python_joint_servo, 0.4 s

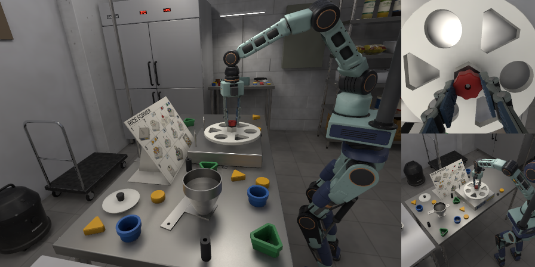R joints -58 39 -34 85 24 63 67, 482 320 170, 0 1 -100, -75 -66 0, 38. Torso joints 397. Base. Camera 40 1171 502, 55 -74 -38, -81 -58 -6
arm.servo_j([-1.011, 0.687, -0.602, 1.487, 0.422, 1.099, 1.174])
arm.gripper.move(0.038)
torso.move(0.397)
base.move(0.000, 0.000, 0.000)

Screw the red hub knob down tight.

arm.servo_j([-1.118, 0.752, -0.793, 1.485, 0.566, 1.148, 1.917])
arm.gripper.move(0.028)
torso.move(0.398)
